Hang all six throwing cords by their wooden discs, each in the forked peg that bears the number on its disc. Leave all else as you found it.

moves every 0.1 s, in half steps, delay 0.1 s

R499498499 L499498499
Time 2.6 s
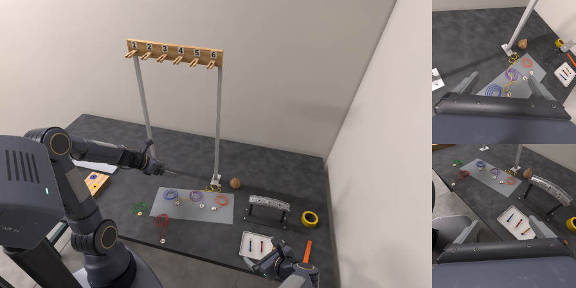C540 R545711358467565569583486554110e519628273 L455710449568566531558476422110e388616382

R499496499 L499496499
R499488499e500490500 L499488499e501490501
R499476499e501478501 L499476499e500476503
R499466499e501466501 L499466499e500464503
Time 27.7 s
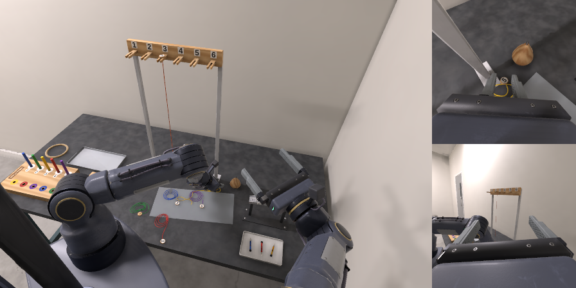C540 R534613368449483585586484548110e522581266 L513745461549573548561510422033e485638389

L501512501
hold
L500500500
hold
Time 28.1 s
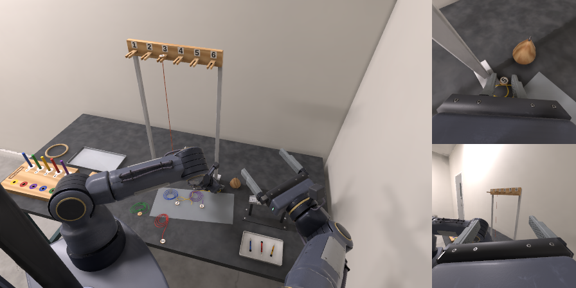C540 R534613368449483585586484548110e522581266 L514747461549573548561511422033e485639390

L499500499500500500483
hold
hold
hold
hold
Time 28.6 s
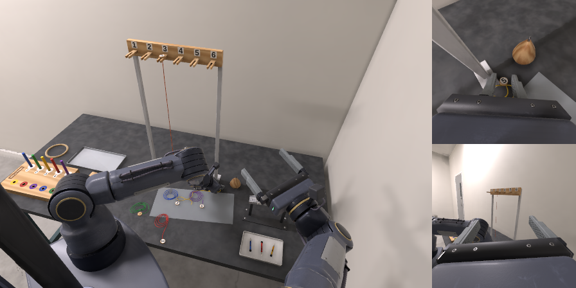C540 R534613368449483585586484548110e522581266 L514747462549573548561511422020e485639389

hold
hold
L497500500500500500495
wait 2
L499484499
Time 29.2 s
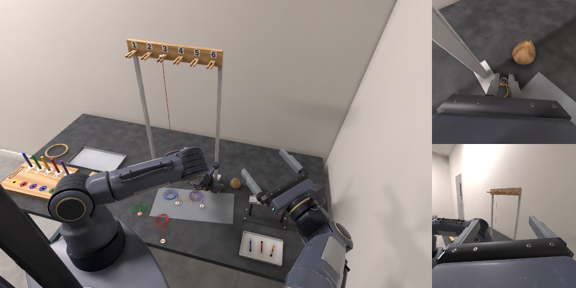C540 R534613368449483585586484548110e522581266 L514747461549573548561511421019e485639389

L498466496
L497444494
L494434495499500499500e493440493
L496418493
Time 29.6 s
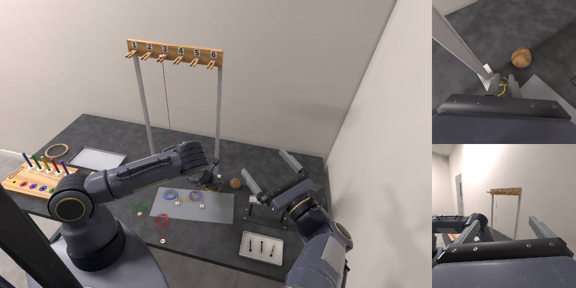C540 R534613368449483585586484548110e522581266 L514737460549573548561510421019e485630388

L496406493500498497500
L496398493498494496500
L494394495498492496500
L493392499500490494500
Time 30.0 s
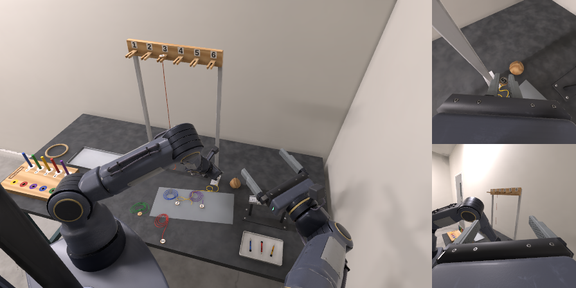C540 R534613368449483585586484548110e522581266 L513716459549572549564508424019e479609385

L492392500500490494500
L492392500500488494500
L492388500503488494500
L490390502503488494500
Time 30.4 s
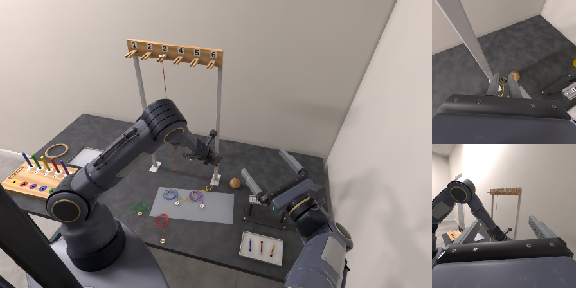C540 R534613368449483585586484548110e522581266 L511693459548570553570506429019e467591381

L490390502501486493500
L484390499501486493500
L484392493503486494500
L481392488503486494500
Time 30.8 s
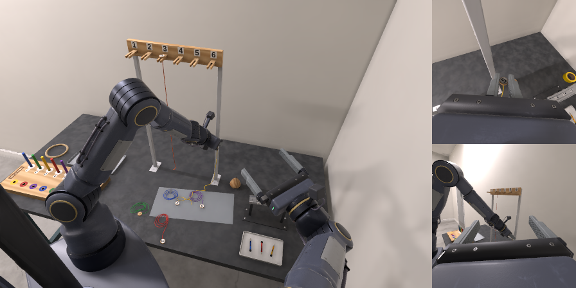C540 R534613368449483585586484548110e522581266 L509670459546567559577503436019e452576377

L478392482503484494500
L477398478503486494500
L475396474504486496500
L471398473504486496500
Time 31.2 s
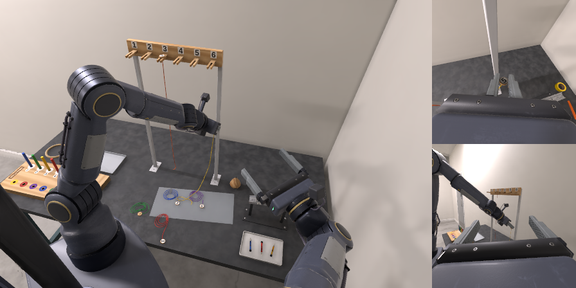C540 R534613368449483585586484548110e522581266 L504648454542564565583501445019e436566368

L471394473505486494500
L470396480505486494500
L470394485506486497500
L467394494504486498500
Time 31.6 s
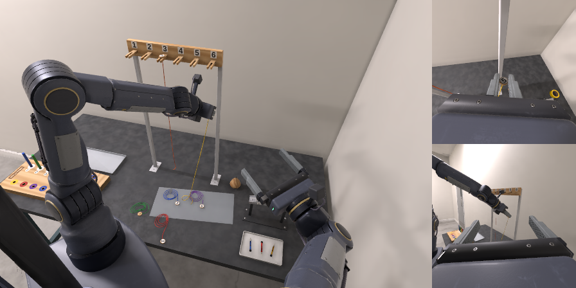C540 R534613368449483585586484548110e522581266 L498626449537560570588499453019e419562362

L467392499506488497500
L465392505506488497500
L463396507506488500500
L463404507506490500500e462500508
